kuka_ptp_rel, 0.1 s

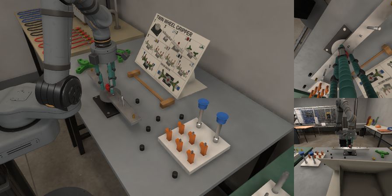R joints 37 -74 13 124 -15 50 -149, 411 69 948, 0 -3 -100, 10 99 -2, 45. Torso joints 743. Base. Camera 106 -686 1523, 43 65 -63, 83 -56 0

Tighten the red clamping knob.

PTP_REL {A1 0.26, A2 0.05, A3 -0.09, A4 0.10, A5 0.53, A6 -0.27, A7 -3.04}
GRIP(21.8)
